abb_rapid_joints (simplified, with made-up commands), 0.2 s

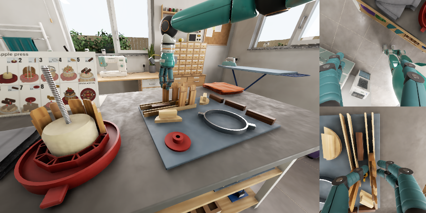R joints 78 73 -73 73 94 -80 39, 537 -433 932, 5 -2 -100, 93 -36 5, 18, tips 0 -18 145, 12 18 146, -12 16 147. L joints 98 112 -58 120 -58 108 -52, 275 391 1181, 0 0 -100, 0 -100 0, 126, tips 0 75 145, 12 -74 147, -12 -74 147. Torso joints 484. Base. Head -42 26. Camera 176 -62 1071, 67 -61 -44, -67 -74 0
T_ROB_R: MoveAbsJ [78.2,72.5,-73.3,72.8,93.9,-79.7,38.5], v10, fine, tool0;
T_ROB_R: g_MoveTo 18.3;
T_ROB_R: Set_thumb [0.0,-18.3,145.2];
T_ROB_R: Set_index [11.5,18.2,146.3];
T_ROB_R: Set_middle [-11.5,15.8,146.9];
T_ROB_L: MoveAbsJ [98.0,111.8,-58.0,119.6,-57.6,108.2,-52.4], v10, fine, tool0;
T_ROB_L: g_MoveTo 126.1;
T_ROB_L: Set_thumb [0.0,75.1,145.4];
T_ROB_L: Set_index [11.5,-74.0,146.6];
T_ROB_L: Set_middle [-11.5,-74.0,146.6];
Set_torso [483.5];
Set_base [0.0,0.0,0.0];
Set_head [-42.3,25.9];

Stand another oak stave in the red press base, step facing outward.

T_ROB_R: MoveAbsJ [77.8,72.3,-74.3,72.7,94.0,-78.3,38.5], v50, fine, tool0;
T_ROB_R: g_MoveTo 10.7;
T_ROB_R: Set_thumb [0.0,-14.3,145.2];
T_ROB_R: Set_index [11.5,14.3,146.3];
T_ROB_R: Set_middle [-11.5,9.8,145.9];
T_ROB_L: MoveAbsJ [97.9,111.8,-58.1,119.6,-57.7,108.1,-52.4], v10, fine, tool0;
Set_base [0.0,0.1,0.0];
Set_head [-42.2,25.9];
